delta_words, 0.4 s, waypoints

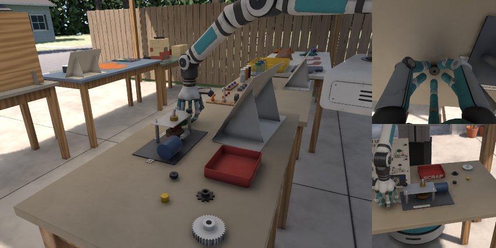R 9 408 1106, 0 100 0, -96 0 -29, 35, tips 0 -26 146, 25 -8 146, 15 21 146, -15 21 146, -25 -8 146. Camera 438, -1 37 93, 100 3 0

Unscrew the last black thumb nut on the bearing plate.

R up 80 near 21 cw 22t500500500i501499500m500500500r499500500l499500500
